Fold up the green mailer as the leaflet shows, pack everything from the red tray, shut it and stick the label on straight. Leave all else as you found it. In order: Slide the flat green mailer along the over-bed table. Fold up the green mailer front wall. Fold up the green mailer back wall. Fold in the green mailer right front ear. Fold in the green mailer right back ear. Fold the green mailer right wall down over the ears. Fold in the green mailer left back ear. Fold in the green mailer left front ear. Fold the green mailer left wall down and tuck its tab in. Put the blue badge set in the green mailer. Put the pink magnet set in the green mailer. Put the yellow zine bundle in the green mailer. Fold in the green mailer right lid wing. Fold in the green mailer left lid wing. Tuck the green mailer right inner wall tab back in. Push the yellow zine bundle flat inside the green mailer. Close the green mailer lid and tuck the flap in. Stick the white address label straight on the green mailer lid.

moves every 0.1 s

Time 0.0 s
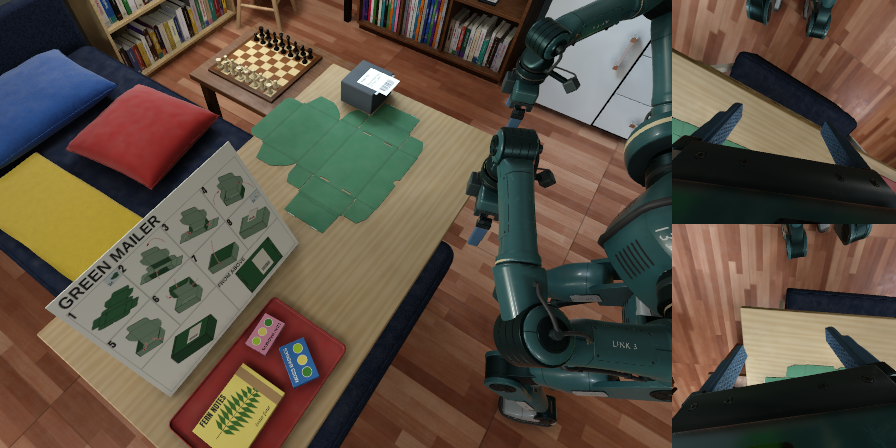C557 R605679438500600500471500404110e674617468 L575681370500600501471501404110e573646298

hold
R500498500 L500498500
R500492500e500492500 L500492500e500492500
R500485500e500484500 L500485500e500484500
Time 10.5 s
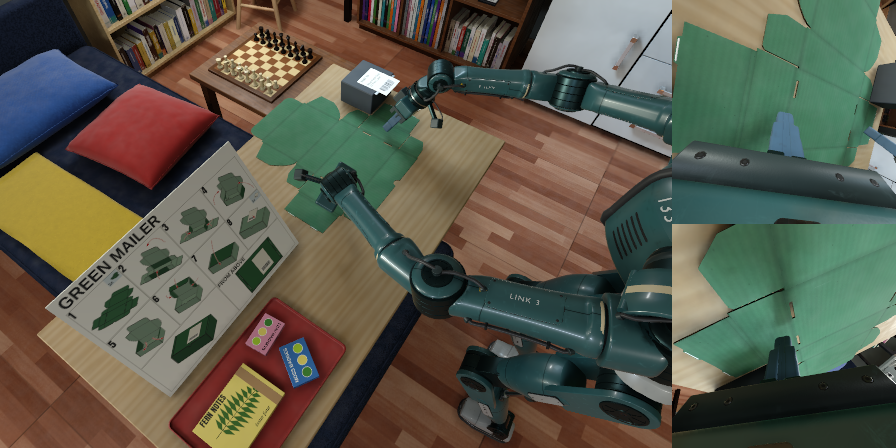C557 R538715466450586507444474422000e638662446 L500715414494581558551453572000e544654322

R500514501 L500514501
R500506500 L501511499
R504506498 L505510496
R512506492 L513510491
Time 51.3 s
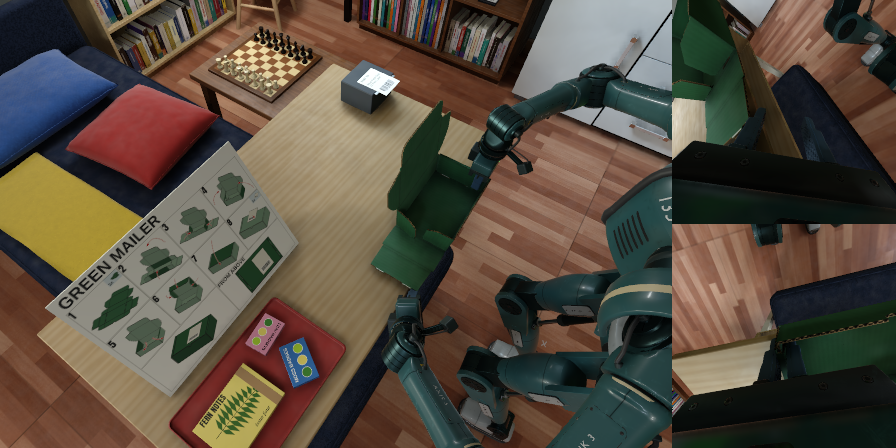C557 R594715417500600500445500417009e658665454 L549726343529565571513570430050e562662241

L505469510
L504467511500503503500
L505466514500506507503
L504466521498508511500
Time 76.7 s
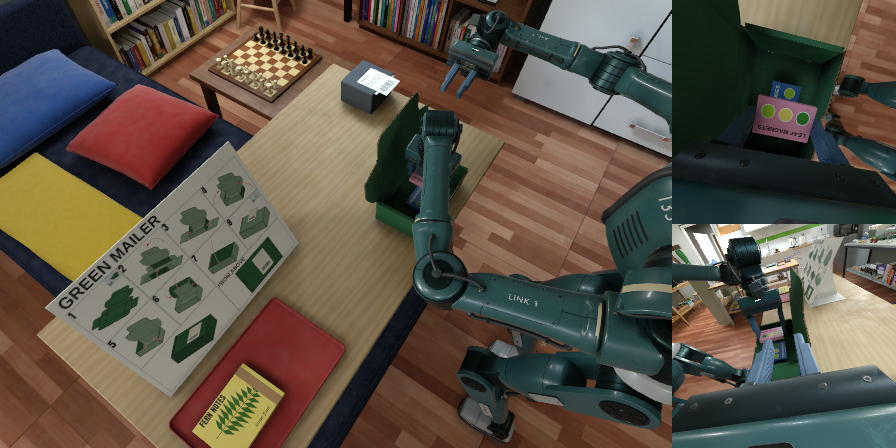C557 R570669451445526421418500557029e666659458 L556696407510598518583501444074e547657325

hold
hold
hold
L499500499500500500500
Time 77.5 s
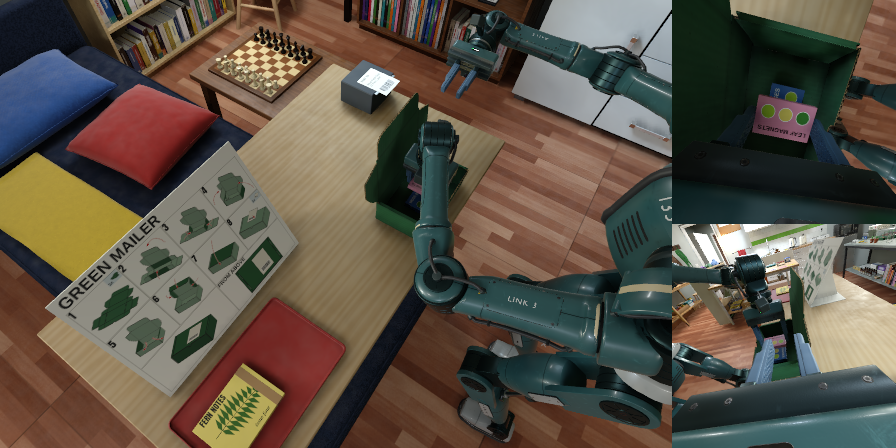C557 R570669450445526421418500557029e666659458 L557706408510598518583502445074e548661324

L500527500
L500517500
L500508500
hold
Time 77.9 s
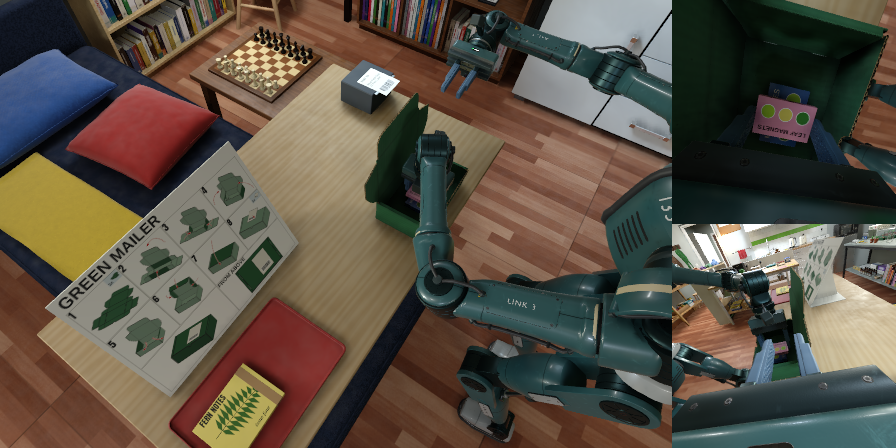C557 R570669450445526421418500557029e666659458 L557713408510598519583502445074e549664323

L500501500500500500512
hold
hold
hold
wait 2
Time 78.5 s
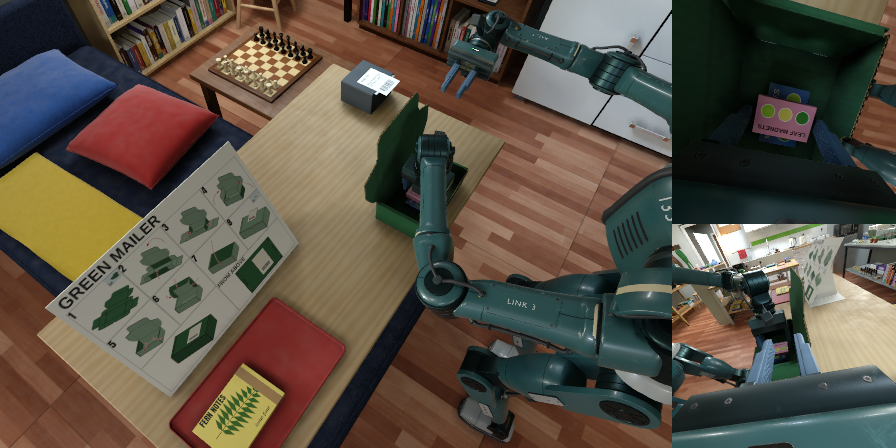C557 R570669450445526421418500557029e666659458 L557713408510598519583502445086e549664323

L498469497497500502524
L494442491494500504500e492471508
L481449473492499506500e487474492
L468474452491499506500e483485471
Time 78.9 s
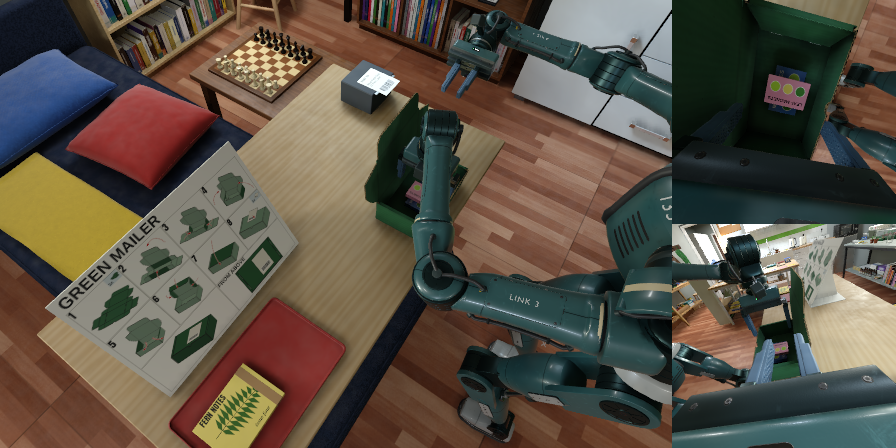C557 R570669451445526421418500557029e666659458 L551695400503599510584503445110e546656323

L459490440491499505500
L459498437492500504500
L458501436492500505500
L457502437492499505500
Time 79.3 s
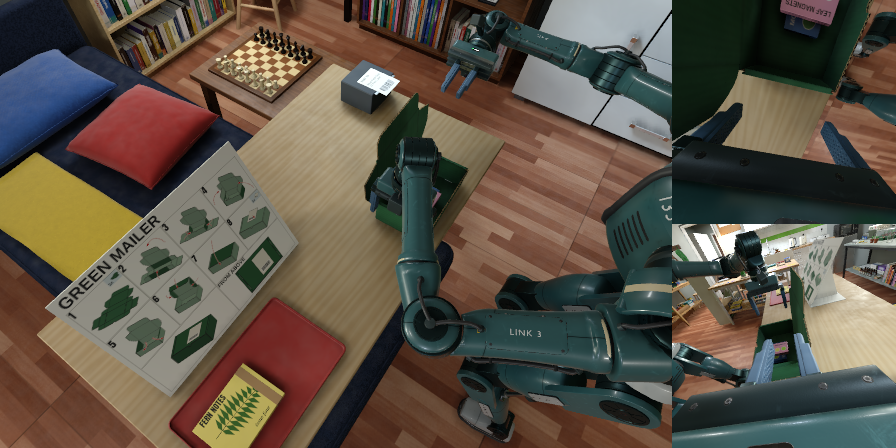C557 R570669450445526421418500557029e666659458 L533694373496600499584503445110e539653303

L456502439492499505500
L455501439492500505500
L453500441492500505500
L452499443493499504500
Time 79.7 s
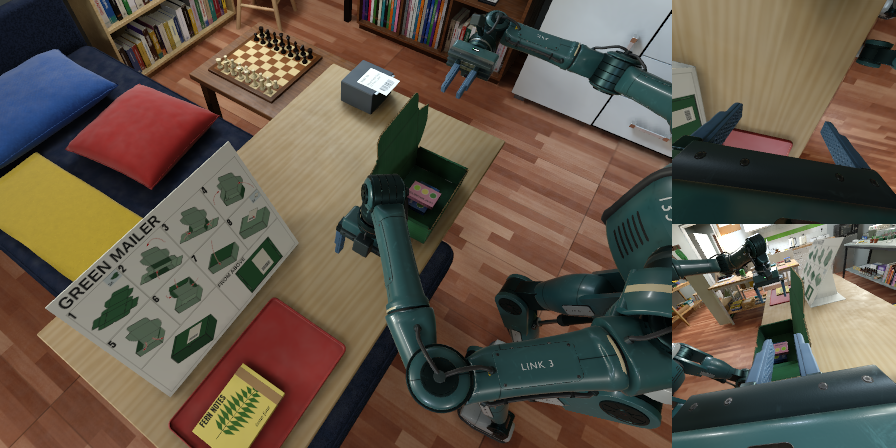C557 R570669450445526421418500557029e666659458 L516694350490599489584503446110e538649284

L451499444493499504500
L451499444492499505500
L452499444492499505500
L451499444493500505500
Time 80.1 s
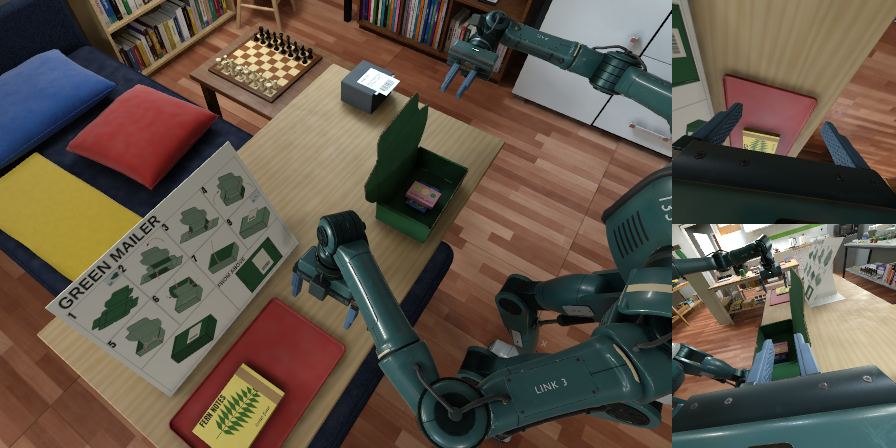C557 R570669450445526421418500557029e666659458 L492693322483596477585502447110e539645272

L450500444493500506500
L451502445493500506500
L451507445494499504500
L452513446496499502500
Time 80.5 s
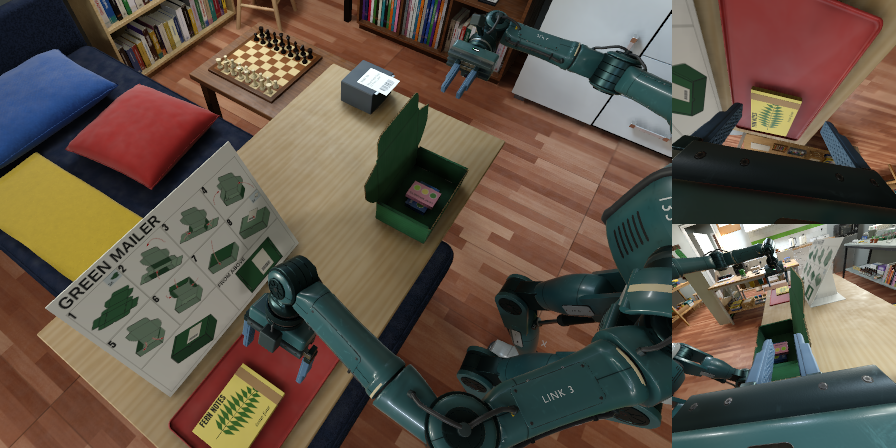C557 R570669450445526421418500557029e666659458 L471695297478592468585502447110e541644267

L455519450
L459522454
L472516469
L488507488
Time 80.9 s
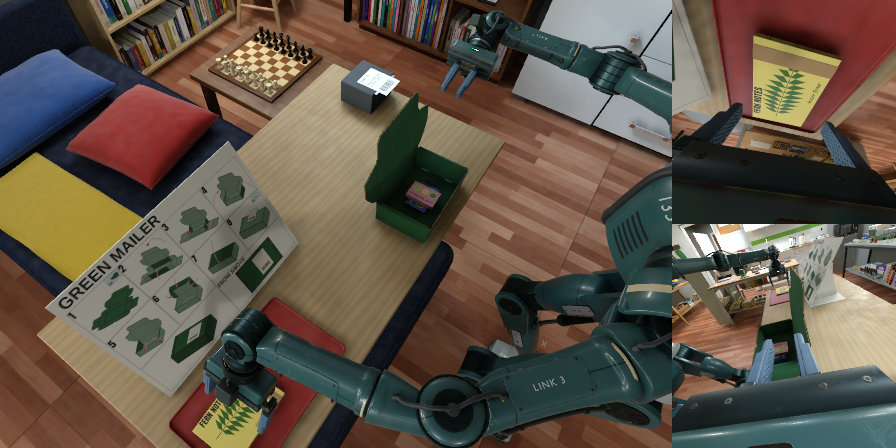C557 R570669450445526421418500557029e666659458 L457703280478592467585501447110e539645272

L498501500500501502500
L500500502
hold
hold
hold
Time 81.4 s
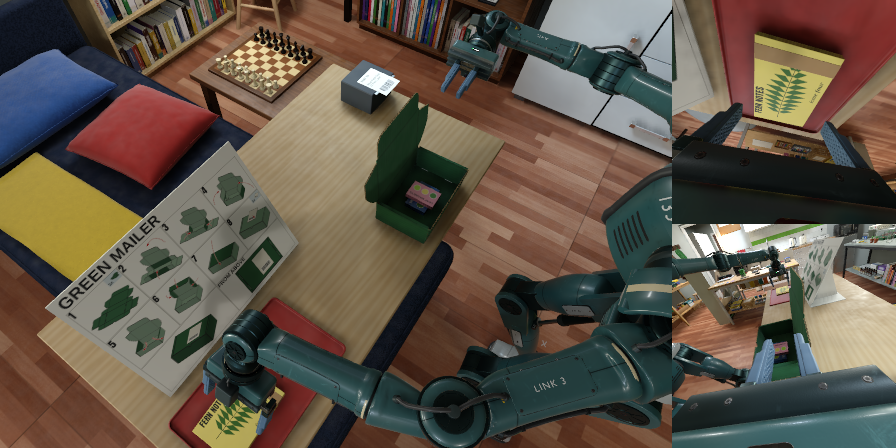C557 R570669450445526421418500557029e666659458 L457703280476591467584503446110e539646272

L499516501
L499531501
L500532501
L500522501
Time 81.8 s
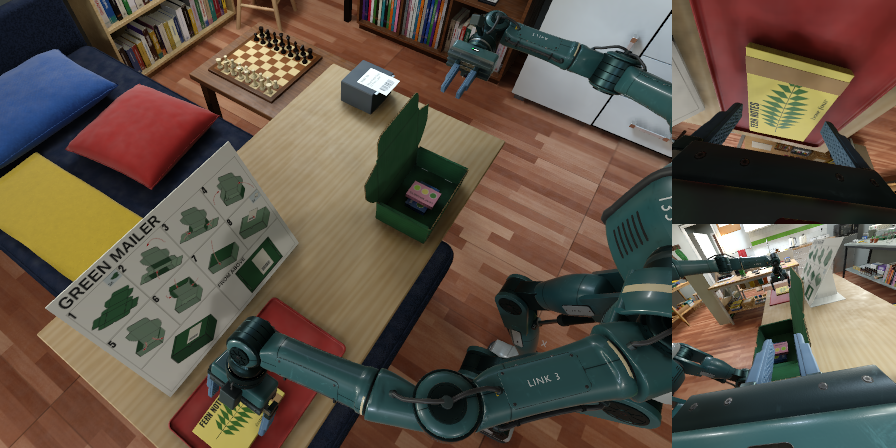C557 R570669450445526421418500557029e666659458 L456712280476591467585503447110e539649275

L500511501
hold
hold
L500500500500501500485
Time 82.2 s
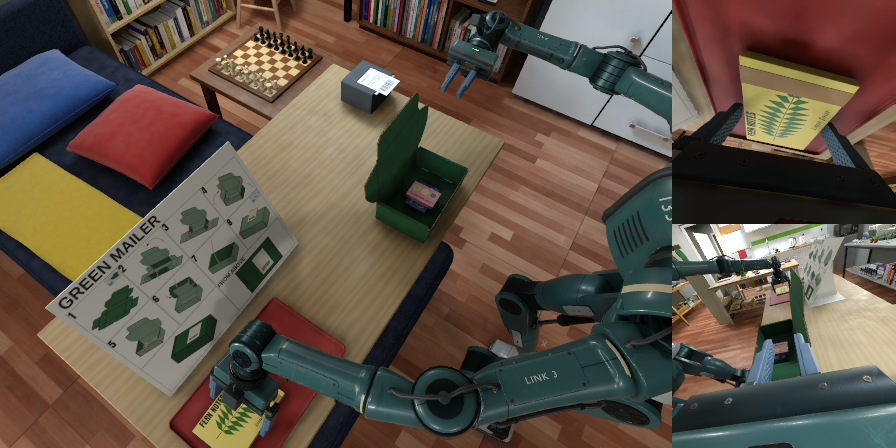C557 R570669450445526421418500557029e666659458 L456715281476591467584503446110e539651276

hold
hold
hold
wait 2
L500471500
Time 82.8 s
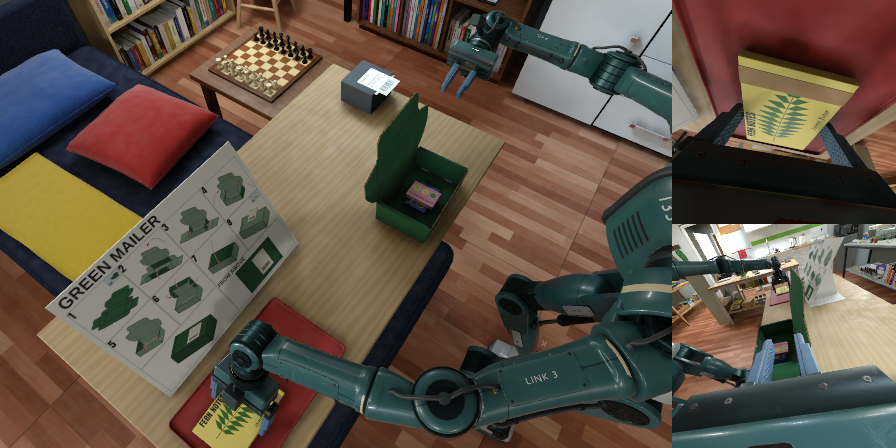C557 R570669450445526421418500557029e666659458 L456715281476591467584503446105e539651276

L503444504
L516442517
L530460533
L539480544
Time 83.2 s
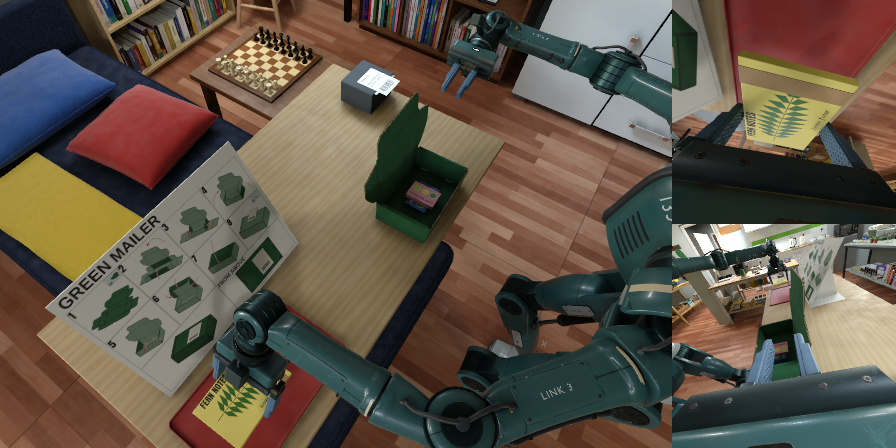C557 R570669450445526421418500557029e666659458 L463695288475591467584503446105e540643267

L544494551500500499500
L546501553
L547501554500501499500
L547501554
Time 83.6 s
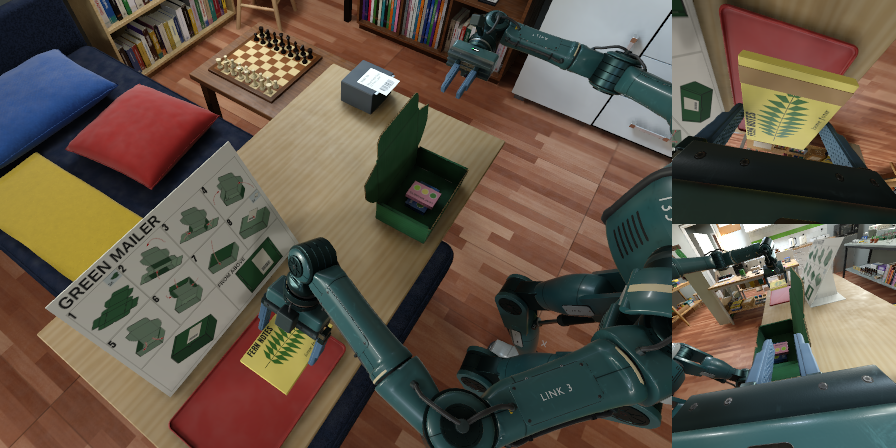C557 R570669450445526421418500557029e666659458 L482693310475591467583503445105e540644268

L548501554
L547501553
L547501554e493499534
L547502553e493488536
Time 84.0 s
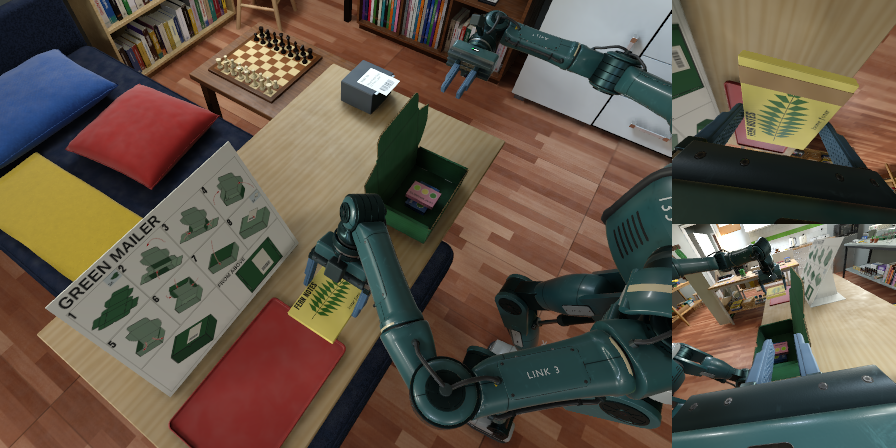C557 R570669450445526421418500557029e666659458 L502694334476591467583502445105e538645280

L546501553500501500500e494479541
L545500553e497475546
L545500554e501474553
Re500500501 L543500555e506479556
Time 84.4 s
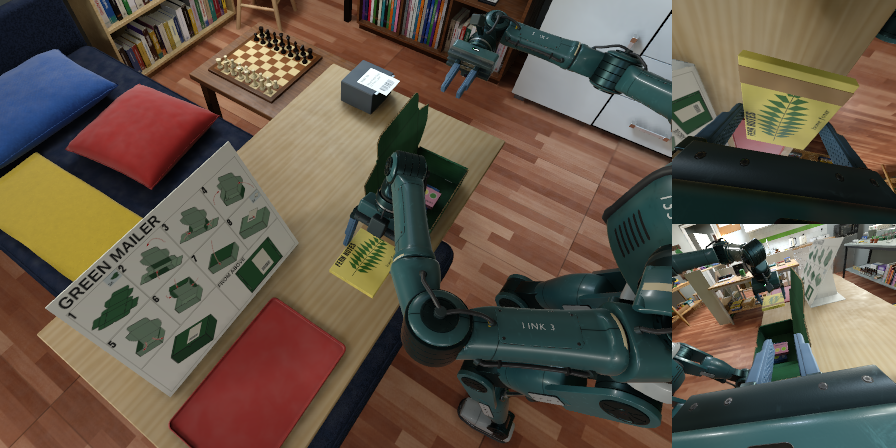C557 R570669450445526421418500557029e666658458 L522694357475591468583502444105e536635301

Re501501501 L540500556e512486558
L539499557e518493559
L539499558501501500500
L538501558
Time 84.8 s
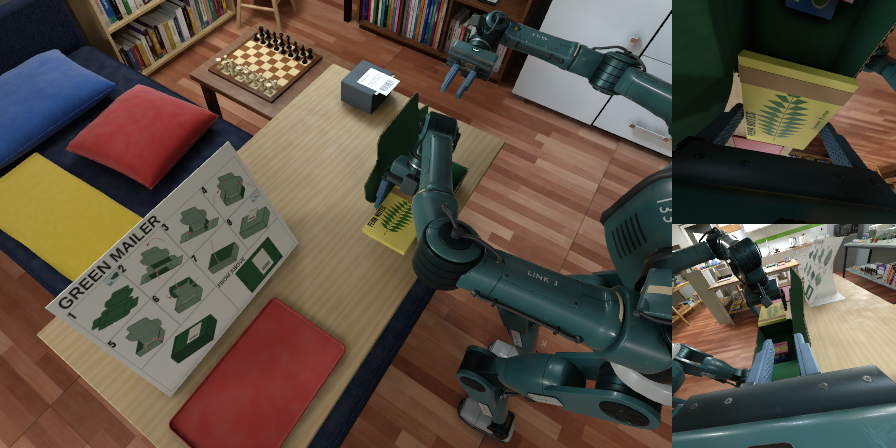C557 R570669450445526421418500557029e666659459 L537694379476591467583502444105e544632326

L538502558
L538505558
L535507555
R500500500 L521505534
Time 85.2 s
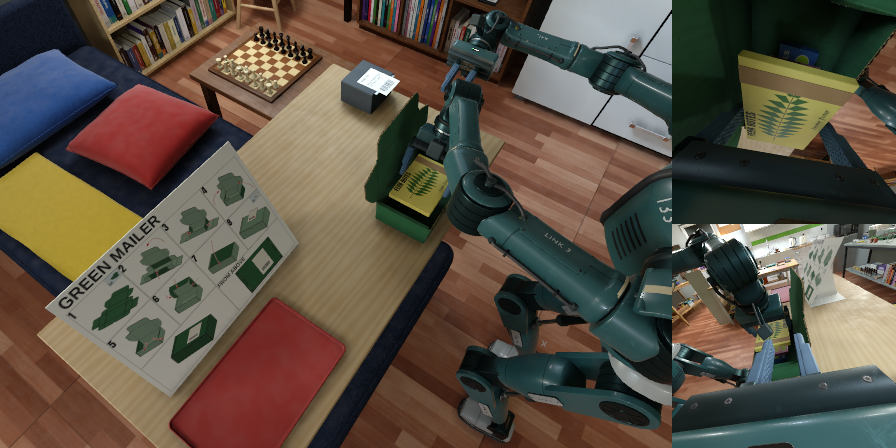C557 R570669450445526421418500557029e666659459 L555696407476592468583502444105e562636351

L507502511
hold
hold
L499500500
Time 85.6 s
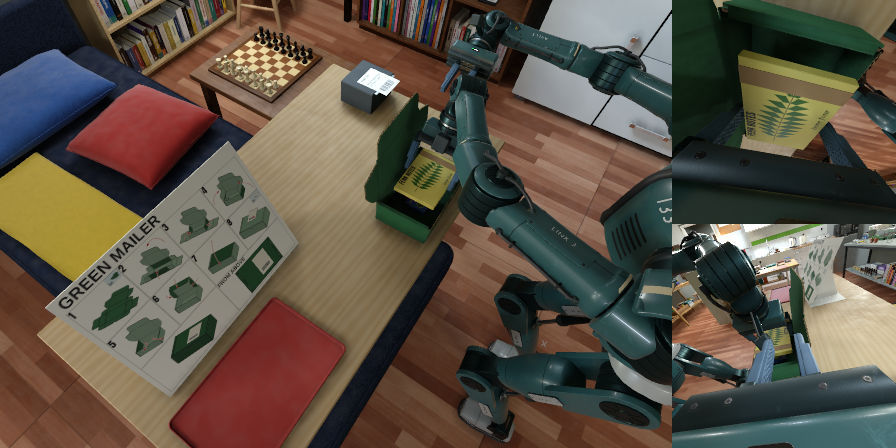C557 R570669450445526421418500557029e666659459 L557697410476592468583503444105e565636353

hold
L499509500
L499525500500499501500
L499530500
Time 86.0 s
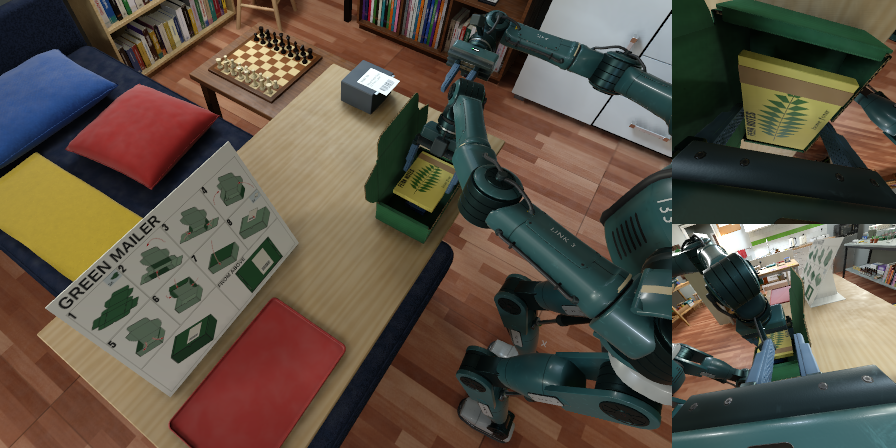C557 R570669450445526421418500557029e666659459 L557702410476592468583503444105e566639354

L500521500
L501509500
L500503500500500500500
L500501500500500500510
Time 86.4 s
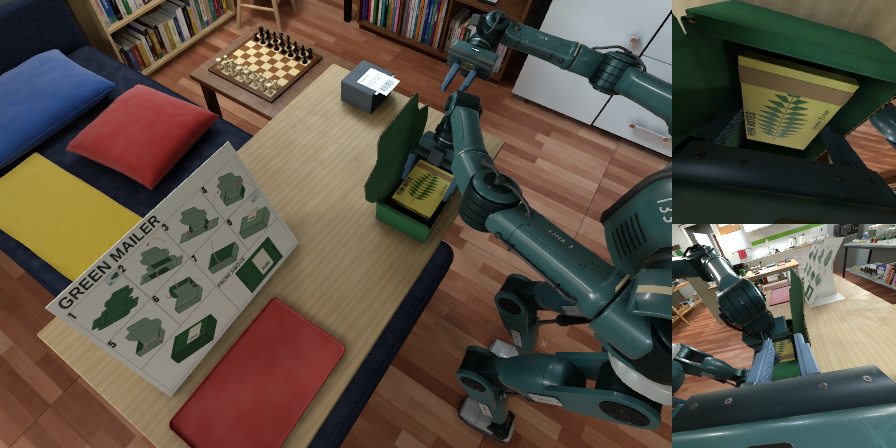C557 R570669450445526421418500557029e666659459 L557707410475591468583503444105e567642354

L500500500
hold
hold
hold
L500500500500500499497
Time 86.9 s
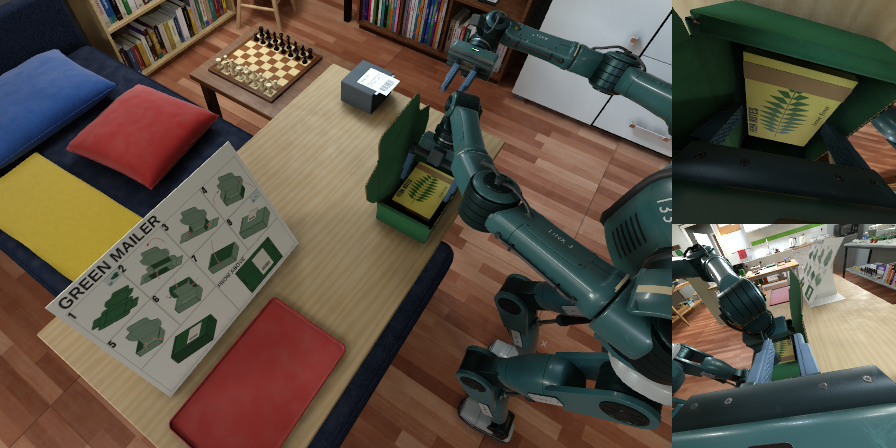C557 R570669450445526421418500557029e666659459 L557708410475591468583503444110e567642354

hold
hold
hold
R488500496498500498505 L500497500
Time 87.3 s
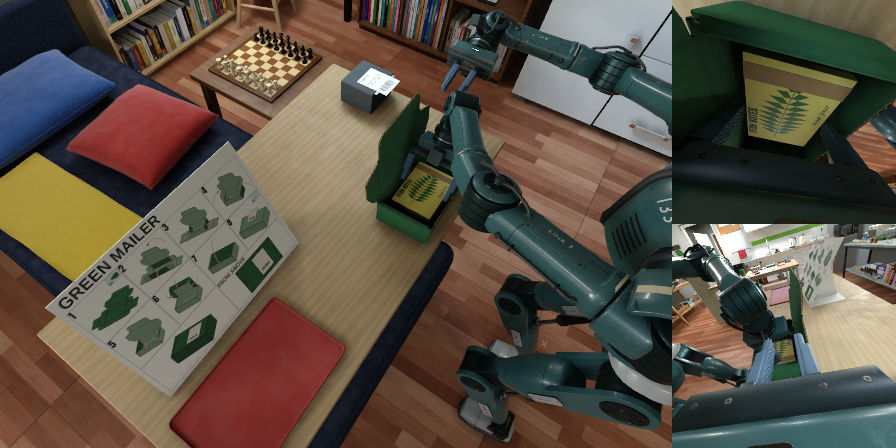C557 R570669450445526421418501557029e666659459 L557707410476592468583503445107e567642354

R477501491497499495500 L500492500
R472501488496499494500 L499487500
R472502487496499494500 L500483500
R473506478 L501482500
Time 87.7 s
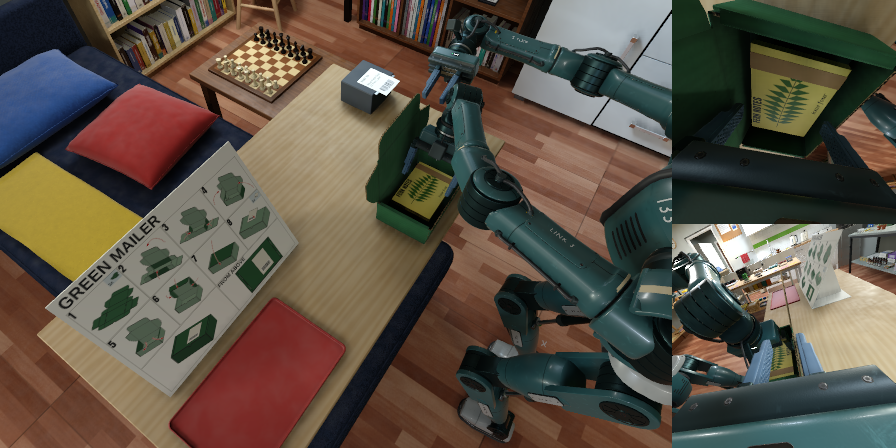C557 R559670446448526418417510555034e654658456 L557702410476592468583503444107e566640353

R475510467 L500483499501500499460
R479511466 L498482494509500494460
R481510469 L498479488518500487460
R484508475 L494478482524499483460
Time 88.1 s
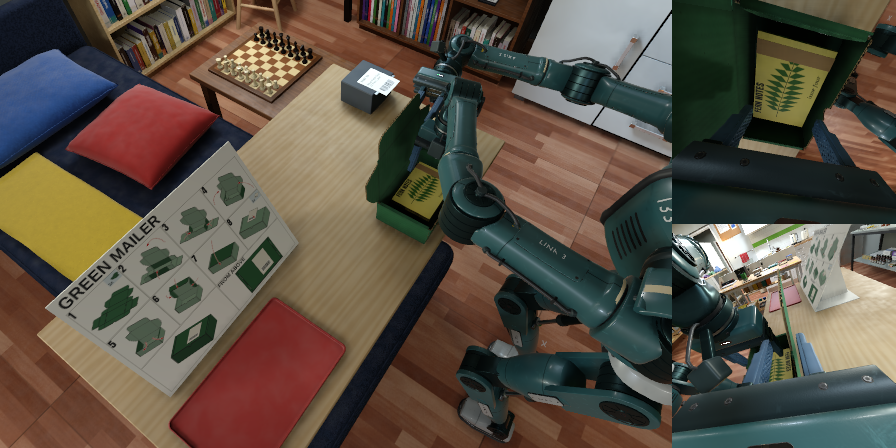C557 R548674431449526418417511555034e648662452 L556693406488598486583503445080e555635344

R491504486 L487484478529499480460
R498501496500500499466 L480489475531500478460
L475493472532500477460
L473495471532500477460
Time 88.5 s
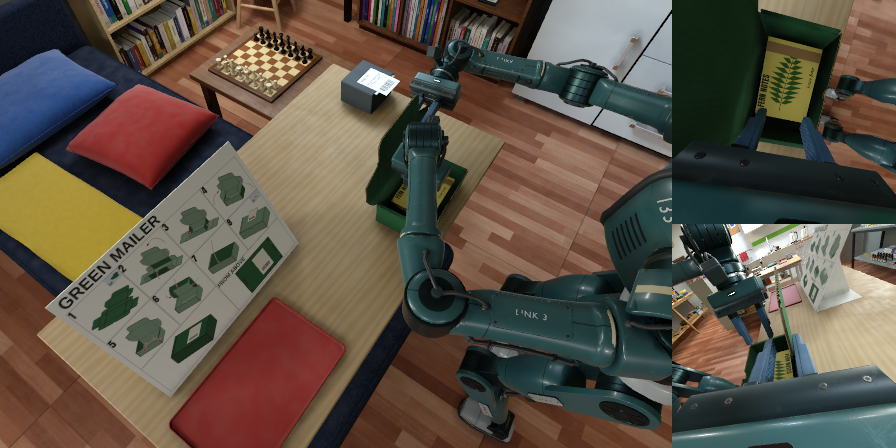C557 R547675429449526418417511555025e647662451 L548688397515595526584502446048e538641308

L472496471532500477460
R501500500500500502500 L472495472532500478461
R503500498502500504500 L473496472532500478500
R506499497503500505500 L471496474532499478500
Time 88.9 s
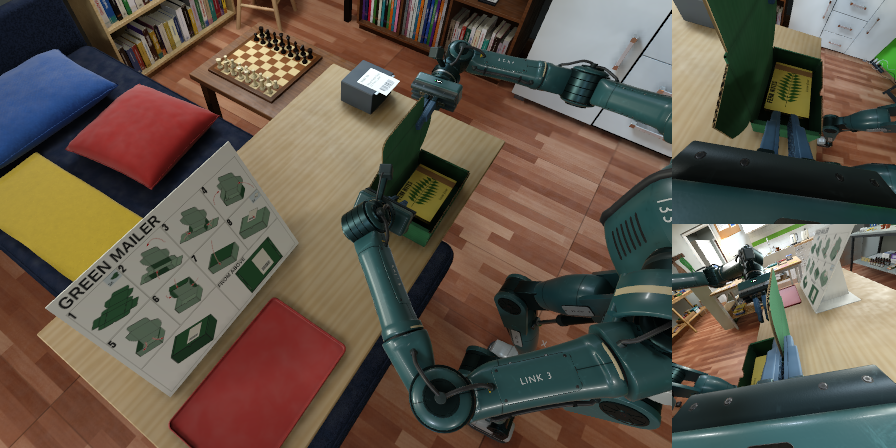C557 R548675428448526419417507555003e648663452 L535686382544558569584500446008e540657278

R507499496504500506500 L469496479531499479500
R505500497503500505500 L465496490526500483500
R503500498502500503500 L459497508514500490500
L462498525
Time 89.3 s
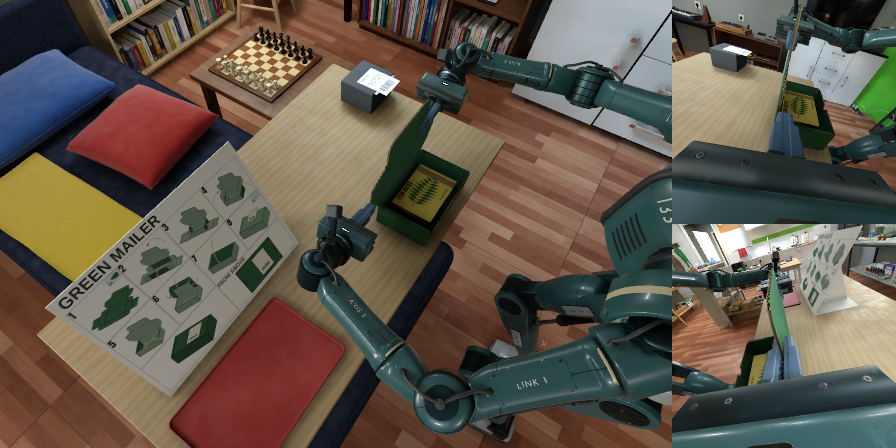C557 R550675427446526420417500556003e652665453 L521685379551526582585500447000e544667280

L479498537
L498499534
L511501516
L515502499500500500511
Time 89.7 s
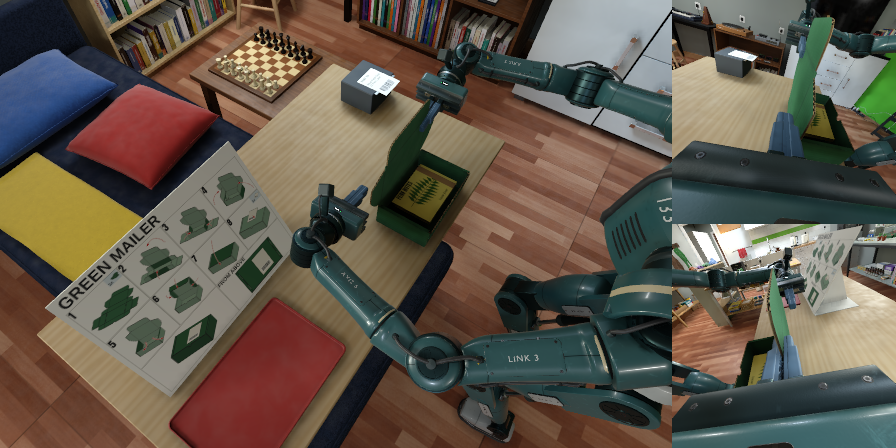C557 R550675427446526420417500556003e652665453 L518684391552526582585499447000e542666294

L515503494
L514502497500500500525
L514503501
L516503505500501500517
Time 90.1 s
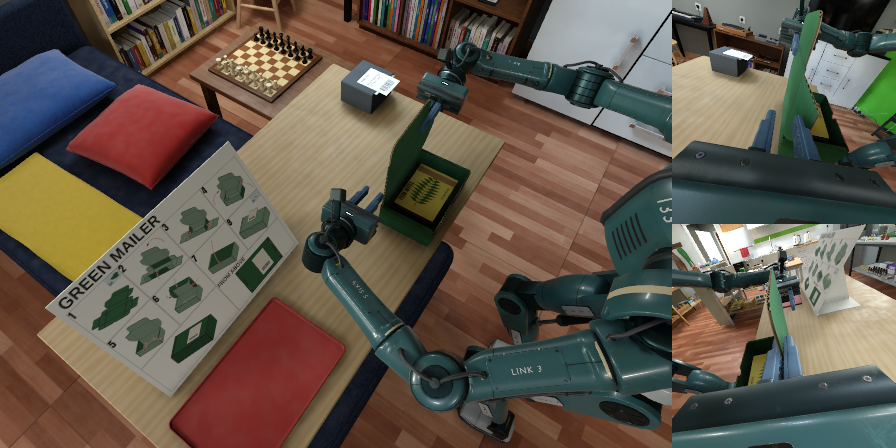C557 R550675427447526419416500555003e652664453 L522685389551525582585500447025e543668287

L517504510
L516503513499501500510
L517500515
L517498515500500500503
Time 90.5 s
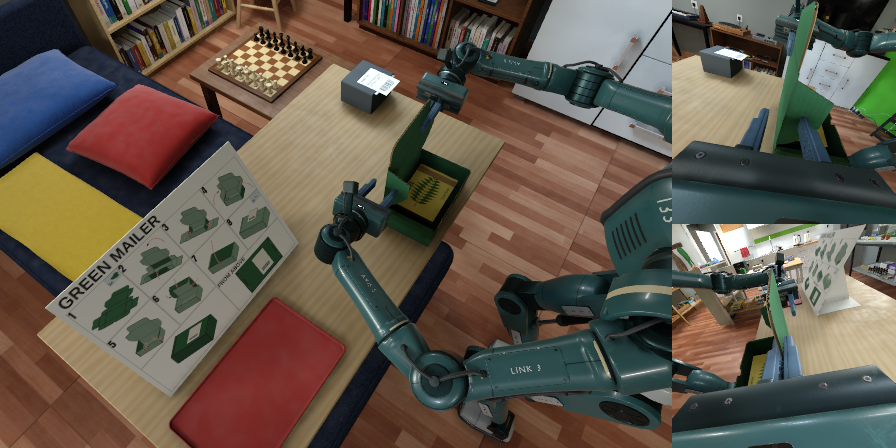C557 R550675427447526419416500554003e652664453 L528685394552526582585499447042e544670288

L516495516
L515494519500501500491
L514493523
R499500499 L511493524500500500479
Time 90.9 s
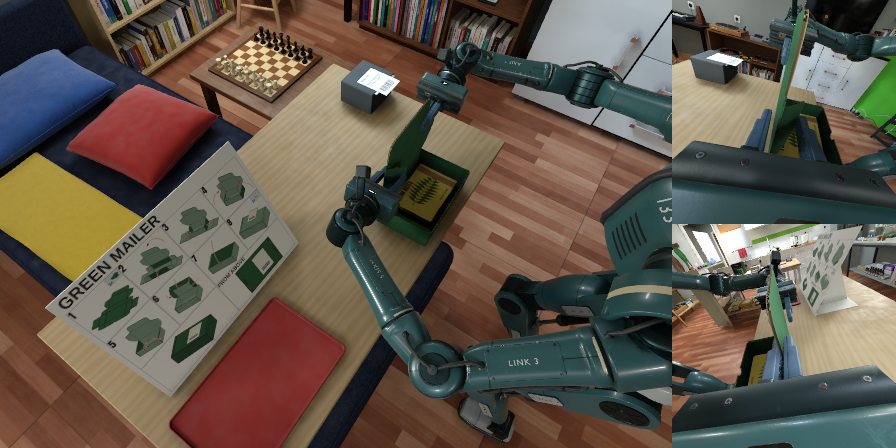C557 R550675427446526420417500556003e652665453 L535683402552525581584499446031e544670292

L508493522
L507494518500499500490
L506496514
L506498509500500500483
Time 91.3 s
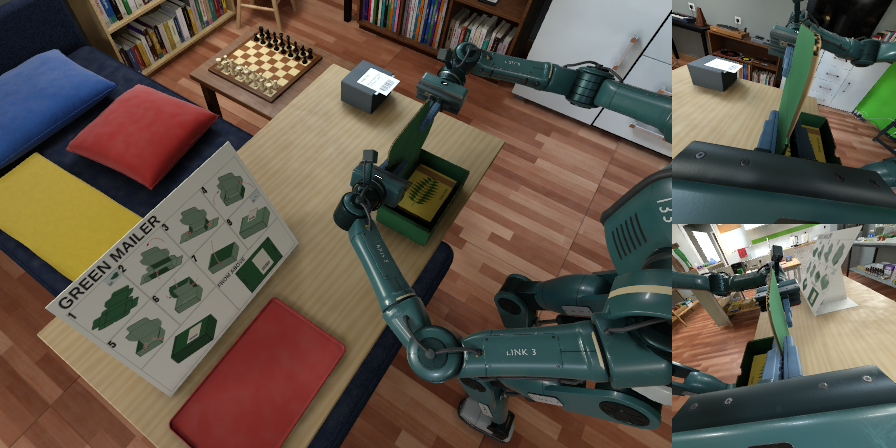C557 R550675427446526420417500556003e652665453 L538680410552525582585499447013e544669298

L502499505
L499500503
hold
hold
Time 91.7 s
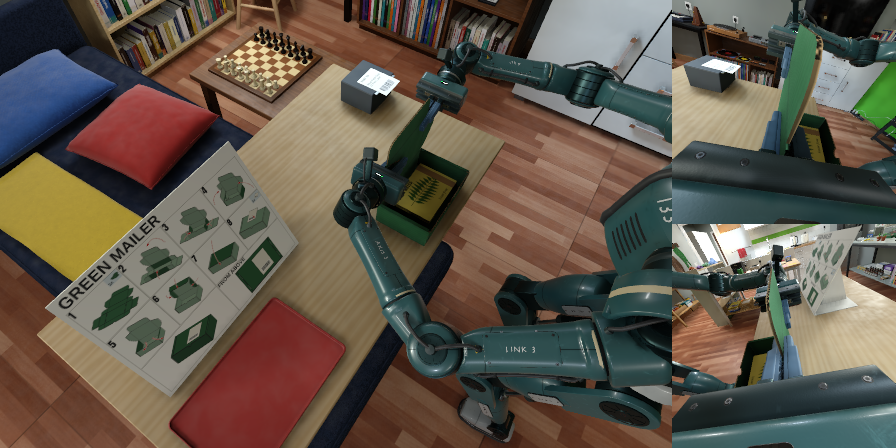C557 R550675427446526420417500556003e652664453 L538680410553525581584499446010e544669299

R500500498500500500517
hold
hold
hold
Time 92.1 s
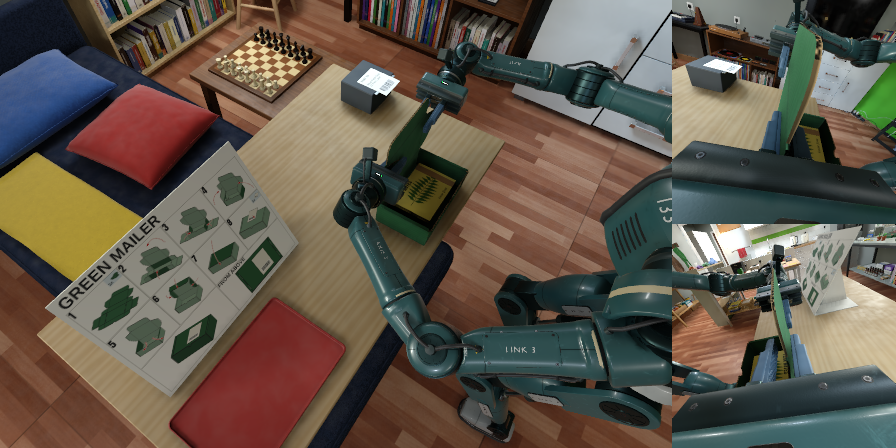C557 R550675427446526420417500556020e652665453 L538680410552525581584499446010e544669299

R500500500
R507496511
R516492525
R522489536
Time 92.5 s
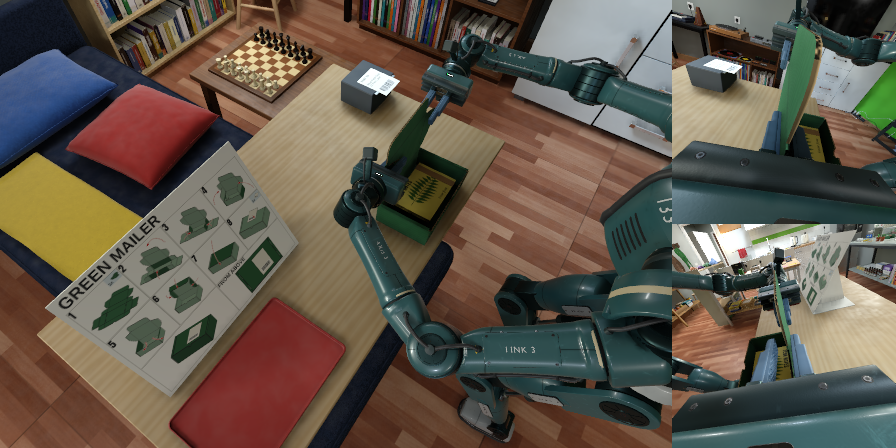C557 R554673434446526420417500556020e654663454 L538680411552525582584499447010e544669299

R523489540
R509497538
R491511534500500500480
R486523522
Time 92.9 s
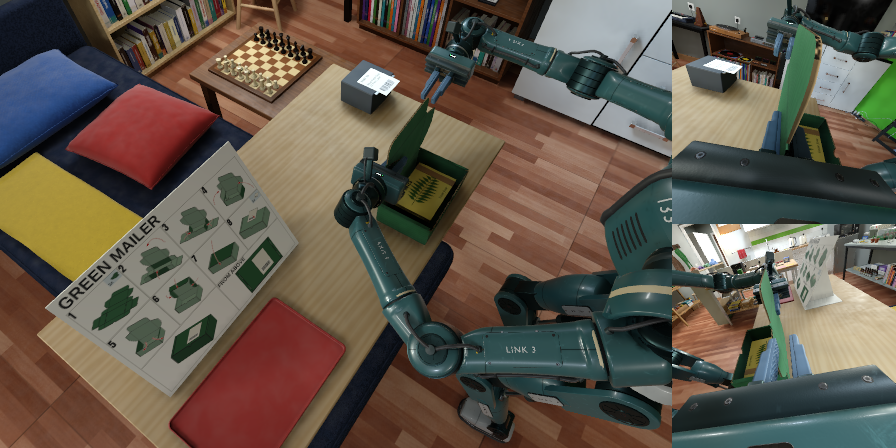C557 R557673449446526420417500556017e651659455 L538680411552525582585499447010e544669299

R493531506
R500530498500500500500
R503523496
R507512495
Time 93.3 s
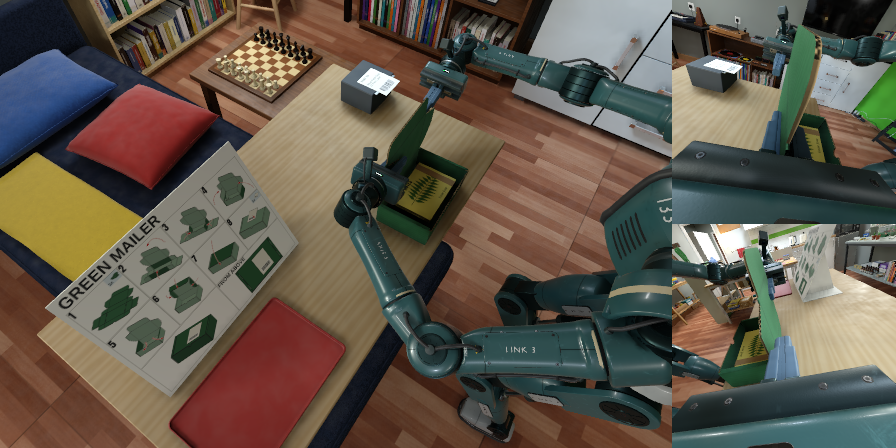C557 R556684450446526420417500556000e647662452 L538680411552525582585499447010e544669299

R511505495500500500511
R512503494
R510503492500500500523
R508503489
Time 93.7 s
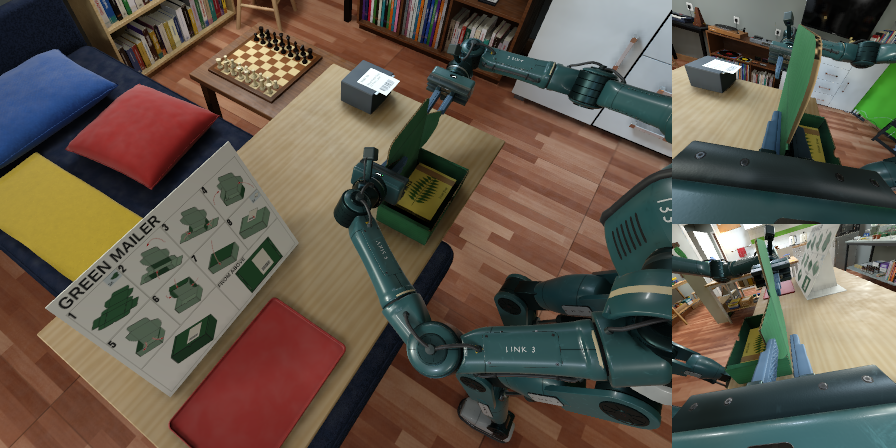C557 R561686446446526420417500556023e655666453 L538680411553525581584500446010e544669299

R504503487500500500514
R500503485
R497504483500499500511
R494503481e501501500
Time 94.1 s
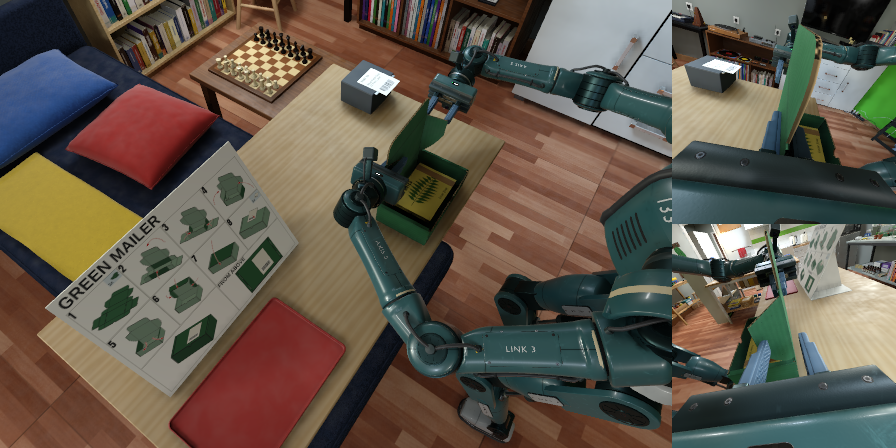C557 R561687440446525420417500556043e659668453 L538680410552525581584499446010e544669299

R494502480501499499504
R493500481
R491500481500500500490
R489499484
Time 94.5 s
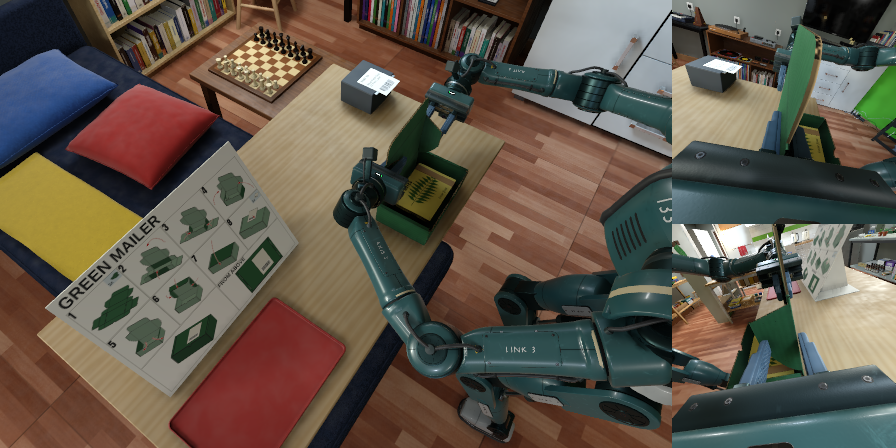C557 R558687433446526420417500555040e658668453 L538680410552525581584499446010e544669299

R487498488500500500479
R487497489
R488497490500500500472
R492497494
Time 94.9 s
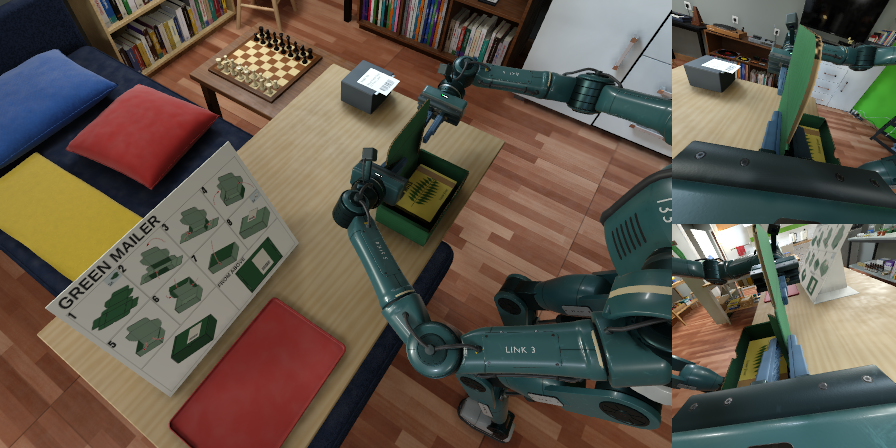C557 R553686429446526420417500556013e654668452 L538680410553525581584499445010e544669299

R495498496
hold
hold
hold
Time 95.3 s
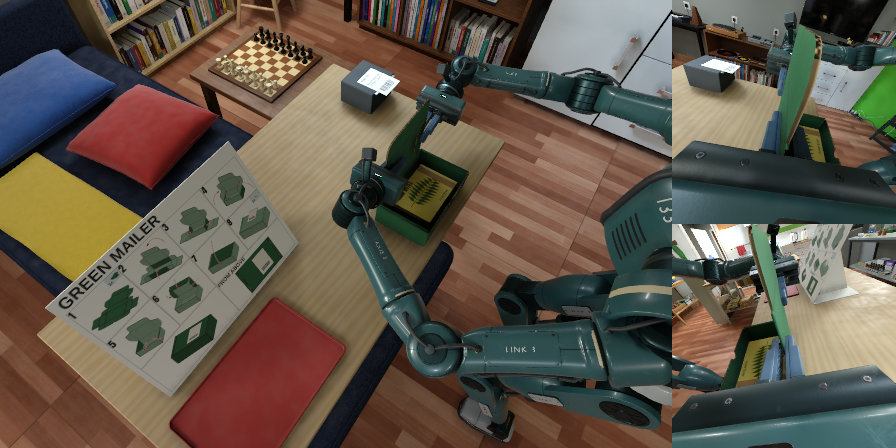C557 R552686429446527420417500556006e653668452 L538680410553525581584499445010e544669299

R499499497500500501530
R502499498
R507501502500500500531
R513502510
